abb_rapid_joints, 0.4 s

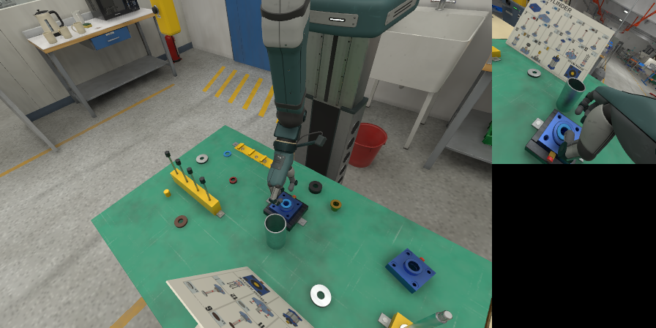R joints -22 79 116 -55 22, 431 175 78, -1 24 -97, 100 6 0, 22, tips 16 21 106, 17 73 107, 6 43 72. Torso joints 937. Base. Camera 751 415 645, -43 -54 -72, -70 70 -11
MoveAbsJ [-21.5,79.1,116.5,-55.0,22.5], vmax, fine, tool0;
g_MoveTo 21.9;
Set_thumb [16.4,21.2,106.5];
Set_index [16.6,72.7,107.4];
Set_middle [6.3,43.5,72.2];
Set_torso [937.0];
Set_base [0.0,0.0,0.0];

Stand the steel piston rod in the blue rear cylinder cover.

MoveAbsJ [-21.5,77.7,117.7,-54.7,22.5], vmax, fine, tool0;
g_MoveTo 22.0;
Set_thumb [16.9,20.3,108.4];
Set_index [16.4,74.2,110.4];
Set_middle [6.3,43.5,76.3];
